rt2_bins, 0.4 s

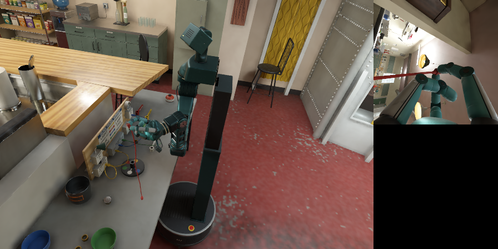R 239 474 679, 63 63 45, -32 -32 89, 20, tips 0 29 103, 12 7 148, -11 7 148. Base. Camera -64 1150 1269, 9 -79 -61, -98 -18 8

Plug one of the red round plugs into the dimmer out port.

0 130 118 73 111 141 112 246 128 128 128 128 128 128 128 128 128 128 128 128
